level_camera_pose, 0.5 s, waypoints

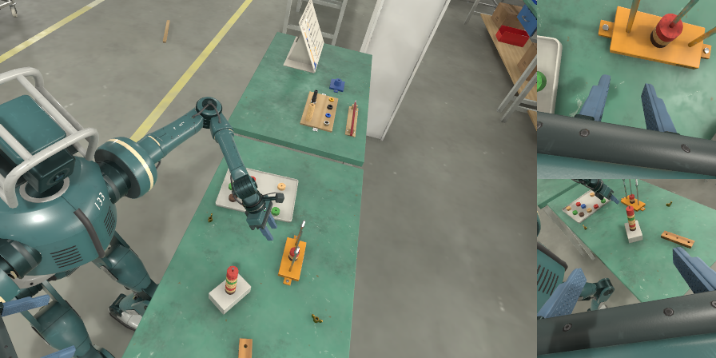R -295 691 247, 66 50 56, 66 -3 -75, 110. L 144 983 698, 51 85 -14, -26 0 -96, 41. Base. Camera 1045, 10 72 69, 99 -14 0
R426673312566550556566497425110 L536746425551585486474500404041 B500500500

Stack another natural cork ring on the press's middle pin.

R426673312566550556566496425110 L514747464545588484466500406041
